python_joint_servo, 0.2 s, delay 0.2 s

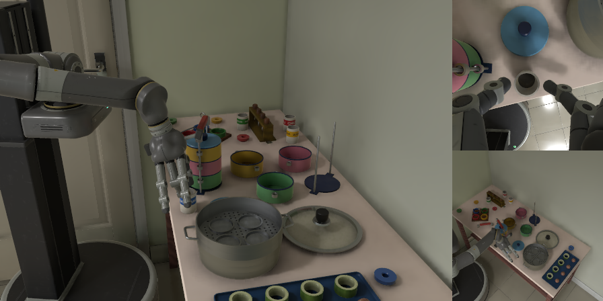R joints 99 75 83 128 107 -69 -40, 487 -236 80, 32 0 -95, 0 -100 0, 54, tips 0 -40 176, 30 125 157, 0 37 178, -30 125 157. Torso joints 732. Base. Camera 700 -1322 707, -8 90 -43, 100 9 -1
arm.servo_j([1.728, 1.304, 1.454, 2.237, 1.873, -1.208, -0.697])
arm.gripper.move(0.054)
arm.move_thumb(0.000, -0.040, 0.176)
arm.move_index(0.030, 0.125, 0.157)
arm.move_middle(0.000, 0.037, 0.178)
arm.move_ring(-0.030, 0.125, 0.157)
torso.move(0.732)
base.move(0.000, 0.000, 0.000)

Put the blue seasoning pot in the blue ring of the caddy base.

arm.servo_j([1.718, 1.344, 1.409, 2.240, 1.801, -1.195, -0.679])
arm.gripper.move(0.027)
arm.move_thumb(0.000, -0.024, 0.173)
arm.move_index(0.030, 0.118, 0.163)
arm.move_middle(0.000, 0.015, 0.173)
arm.move_ring(-0.030, 0.118, 0.163)
